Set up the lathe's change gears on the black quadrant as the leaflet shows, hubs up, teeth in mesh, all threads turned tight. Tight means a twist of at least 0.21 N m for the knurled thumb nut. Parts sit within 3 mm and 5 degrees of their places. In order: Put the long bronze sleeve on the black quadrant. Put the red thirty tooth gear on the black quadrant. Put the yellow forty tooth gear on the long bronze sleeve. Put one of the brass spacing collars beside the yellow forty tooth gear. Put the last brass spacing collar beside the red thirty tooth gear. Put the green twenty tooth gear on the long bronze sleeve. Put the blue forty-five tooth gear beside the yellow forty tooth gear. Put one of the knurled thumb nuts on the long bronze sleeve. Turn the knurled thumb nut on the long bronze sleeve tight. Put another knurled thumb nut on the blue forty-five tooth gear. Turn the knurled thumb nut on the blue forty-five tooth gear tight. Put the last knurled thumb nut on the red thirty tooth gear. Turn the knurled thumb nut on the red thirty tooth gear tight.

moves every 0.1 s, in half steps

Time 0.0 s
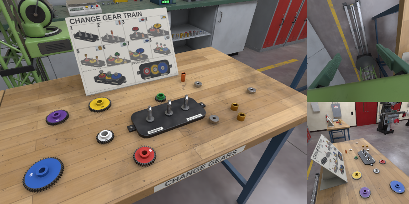C538 R523555575500600500543500410104e446413540

hold
B500500497
B499500488
B499500476
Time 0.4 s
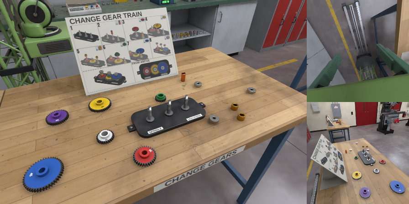C538 R524555573500600500542500409104e447413539

B498500464
B497500454
B497500445
B497500436
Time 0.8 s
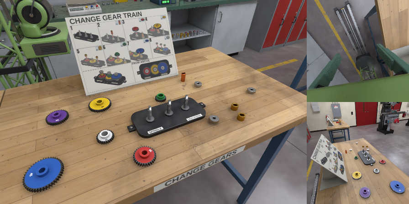C538 R533555542500600500527500404104e451413524

B496499430
B495499425
B495499422
B496499421
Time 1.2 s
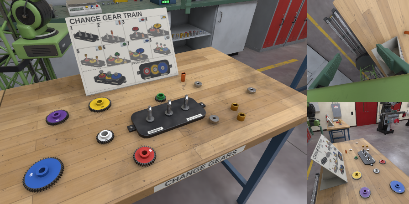C538 R538555502500600500508500400104e454413497

B496498422
B496498424
B496498429
B497498436
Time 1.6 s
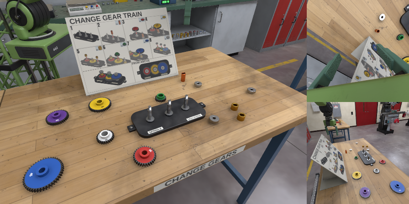C538 R533555450500600500483500402104e451413469

B498498444
B498499452
B498499463
B499499474
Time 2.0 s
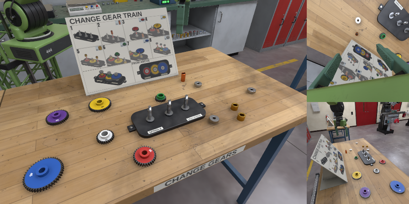C538 R525555424500600500470500405104e445413452

B500499486
hold
hold
hold
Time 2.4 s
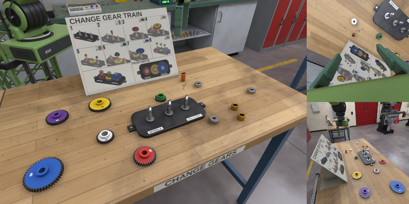C538 R524555421500600500468500405104e444413449

hold
hold
R508518505500512500489
R515538509500526500476
R518554510500532500500
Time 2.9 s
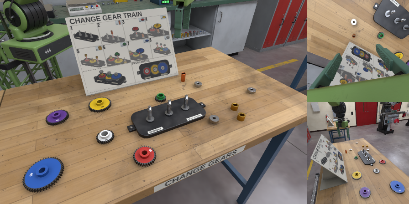C538 R526559422500600500460500408095e447415449

R515556509500534500470
R512558509500536500500
R512562509500538500483
R509562506499538498500
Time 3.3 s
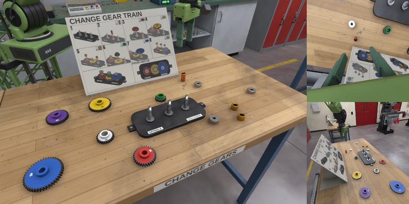C538 R529570424500600500440500420063e456422448

R508562505499536498484
R507562503500536500500
R506562501500538500500
R506560501500538500500
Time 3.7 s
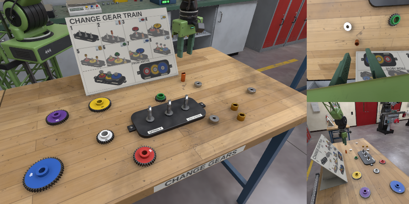C538 R530583425500600500420500440042e464429446

R504560502500534500500
R503554501500520500500
R503542501501508497500
R500522500
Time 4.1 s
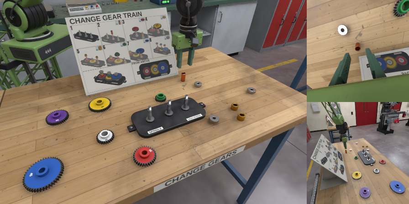C538 R531596425500600500410500457042e470436444

R500508500500500500500
hold
hold
hold
hold
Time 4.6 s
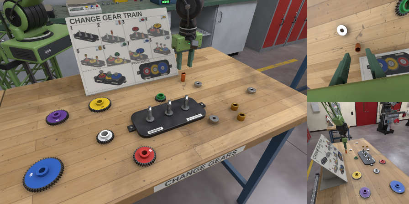C538 R531597425500600500410500457042e471437444

hold
R499500503
hold
hold
hold
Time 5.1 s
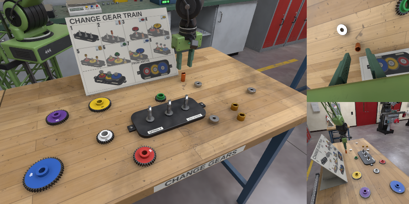C538 R531597425500600500410500457042e471437445

R501516497500500500491
R501534497500500500488
R501546497
R499544498
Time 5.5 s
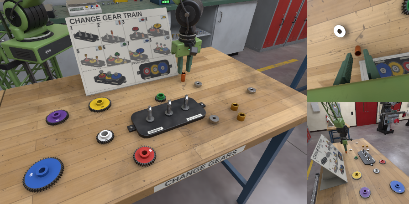C538 R531604425500600500410500457030e474441443

R499534498
R500522500
R500510500
hold
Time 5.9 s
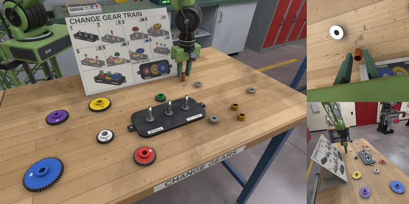C538 R531609425500600500410500457030e477445442

hold
R498500501500500500470
hold
hold
hold
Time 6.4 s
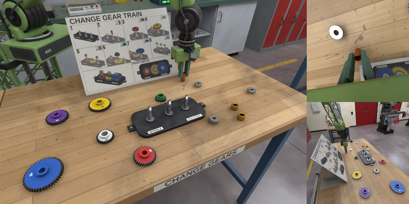C538 R531609425500600500410500457018e477445442

hold
hold
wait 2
R500486500
R500470500
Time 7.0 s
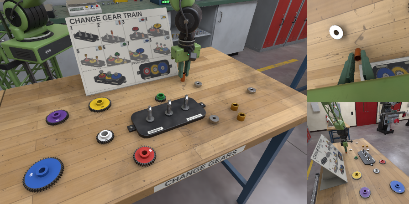C538 R531608425500600500410500457017e476444442

R500448500
R500434500
R500422500
R500424500
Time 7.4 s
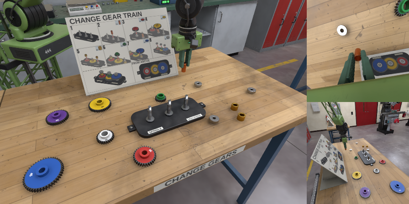C538 R531594425500600500410500457017e469435445

R500440500
R502460499
R502480499
hold
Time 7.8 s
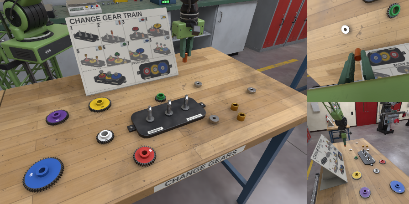C538 R531585425500600500410500457017e464430446

hold
hold
R499500503 B498499495
B493494481
B487487463
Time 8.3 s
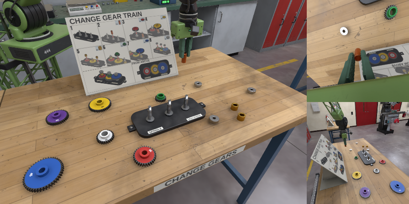C538 R529585421500600500409500459017e462430443

B483483450
B482482448
B486484458
B493490475
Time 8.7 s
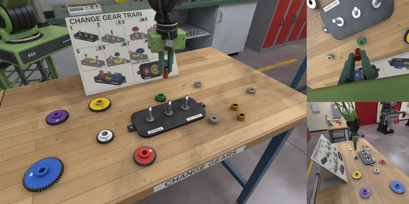C538 R510585392500600500404500471017e445430421

hold
hold
R500500500
hold
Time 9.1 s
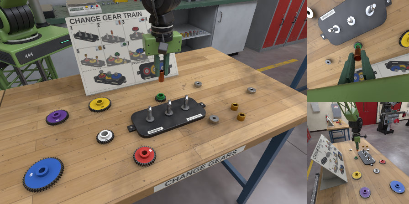C538 R506585386500600500403500474017e444430419

hold
hold
R505500485
R511500468
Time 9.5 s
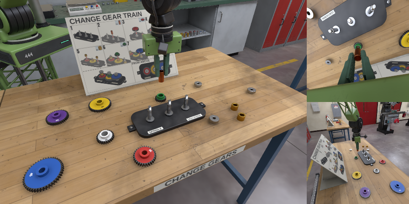C538 R506585385500600500403500474017e444430418

R515502448
R520502436
R519506432
R518510437
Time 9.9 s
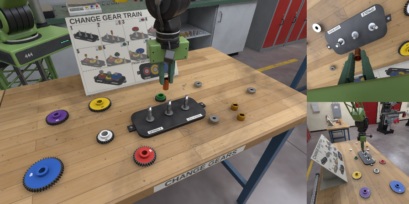C538 R510585372500600500403500474017e445435411

R513514457
R508518474
R503512489
hold
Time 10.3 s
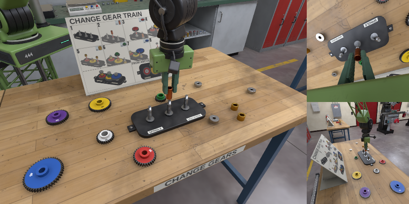C538 R511588366500600500403500474017e446439406

hold
hold
R503508501
R503518501
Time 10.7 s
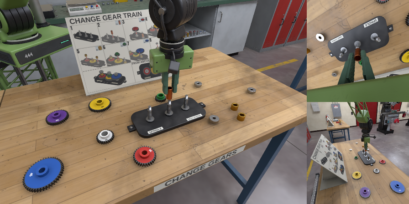C538 R512589365500600500403500474017e446439406

R503522501
R501520502
R500518500
R500520500
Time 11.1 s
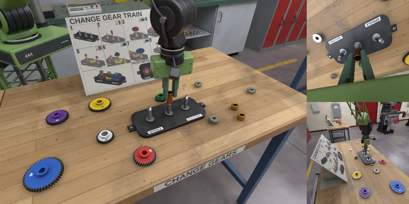C538 R512594366500600500403500474017e449442405

R500524500
R500530500
R500532500
R500528500
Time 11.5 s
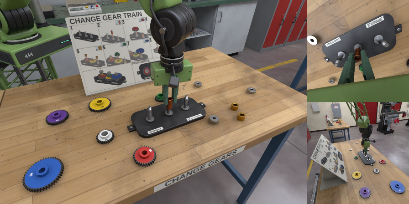C538 R512599366500600500403500474017e451446404

R500522500
R500518500
R501512502
hold
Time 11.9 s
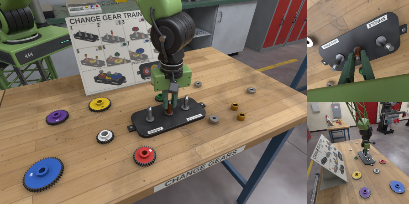C538 R512603365500600500403500474017e453448403

hold
R500500500500500500510
hold
hold
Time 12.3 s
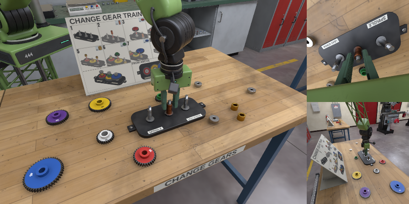C538 R512603366500600500403500474026e453448403

hold
R500498500
R500480500
R500458500
R496436493
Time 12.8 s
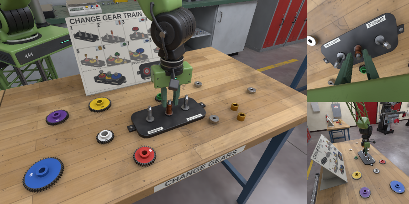C538 R512599366500600500403500474027e451445404

R490428480500500500510
R478458453
R466498425500500500522
R459526410
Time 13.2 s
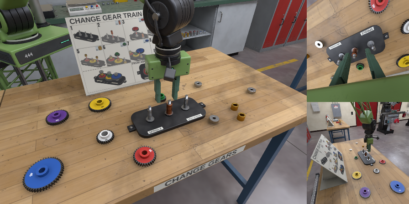C538 R508591356500600500403500474046e444441400

R457526411
R459526415
R460530412
R463532417
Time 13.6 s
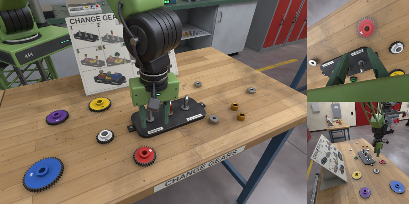C538 R499597337500600500403500474050e440447387

R467530427
R475530447
R485526467
R494512487
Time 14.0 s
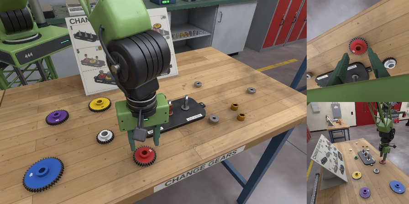C538 R493603325500600500403500474050e438453378

hold
hold
R500500500
hold
hold
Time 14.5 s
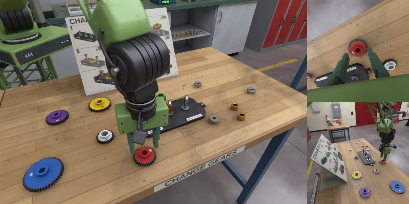C538 R493603325500600500403500474050e438453378

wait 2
R502502499
hold
R500500500
hold
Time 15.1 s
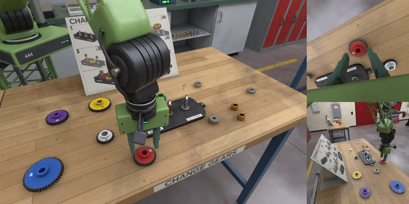C538 R493603325500600500403500474050e438453378

R498510501500500500488
R498530501
R500540500
R499534498
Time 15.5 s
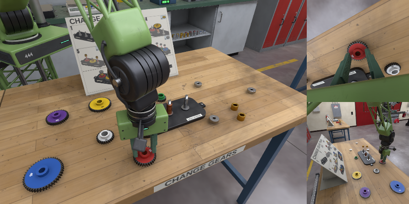C538 R493609325500600500403500474038e439456376

R500520500
R500508500
R500502500
R500500500500500500461
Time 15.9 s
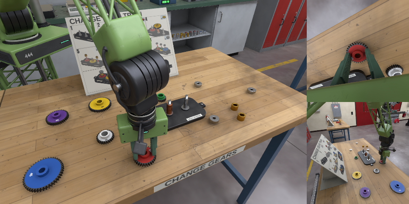C538 R493611325500600500403500474038e440458375

hold
hold
hold
hold
hold
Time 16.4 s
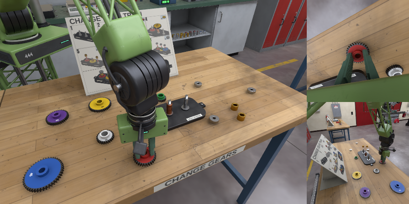C538 R493611325500600500403500474027e440458375

R500486500
R500468500
R501446509
R502432522500498500500
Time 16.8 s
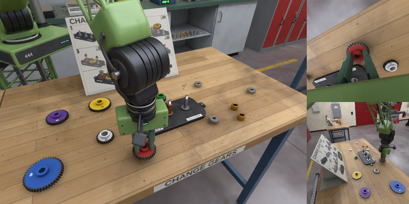C538 R493603326500600500403500474027e438454377

R505430546500496500500
R505442570500496500500
R509458586500496500500
R507470592501496502500
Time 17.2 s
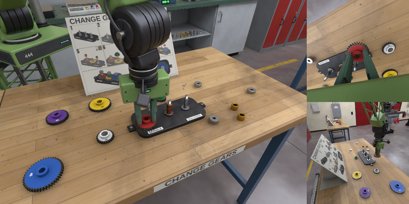C538 R494592341500600500404500471027e437442389

R509480591501496502500
R508486582
R504496561502498499500
R504504537
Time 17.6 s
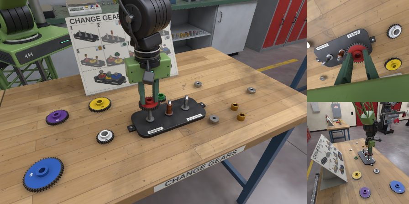C538 R496590357500600500405500469027e438436399

R502506518
hold
R500498500
hold
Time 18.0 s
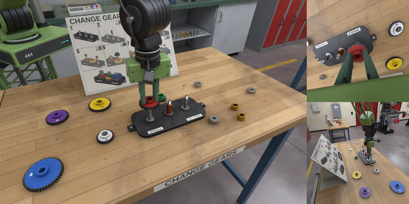C538 R496591358500600500405500469027e439436400

hold
hold
R500508500
R500518500
R500522500
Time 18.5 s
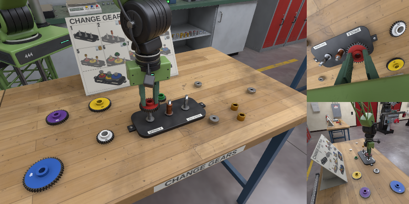C538 R496593358500600500405500469027e440437399

R500520500
R500518500
R500520500
R500524500
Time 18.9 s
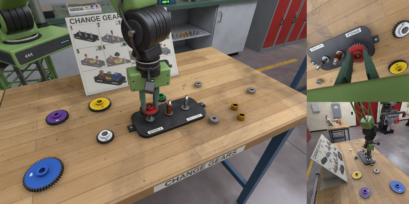C538 R496598358500600500405500469027e442440398

R500528500
R500528500
R500524500
R500522500
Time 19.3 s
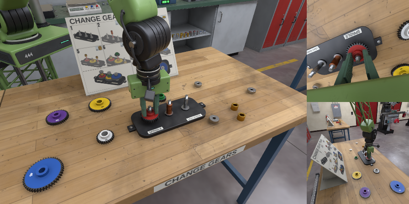C538 R496604358500600500405500469027e444444396

R500520500
R500510500
hold
hold
R500500500500498500510
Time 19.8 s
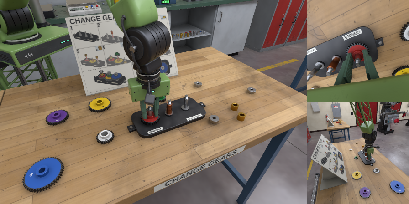C538 R496606358500600500405500469027e445446395

hold
hold
hold
R500490500
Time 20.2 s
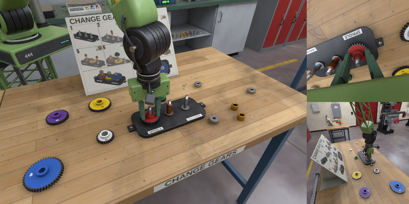C538 R496606358500600500405500468037e445446395

R500472500
R498446501
R498422501
R480426510500500500503
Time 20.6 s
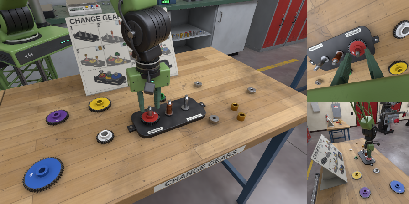C538 R496598358500600500405500468037e441439398

R450456526
R424490537500500500508
R416512542
R412522545501502502504
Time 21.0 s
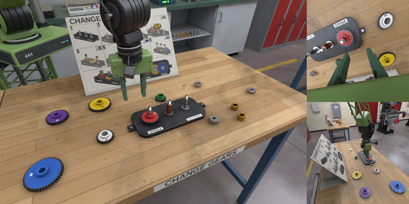C538 R482591365501600500405501468047e433430402

R412524545
R411522543
R412524545
R416526542
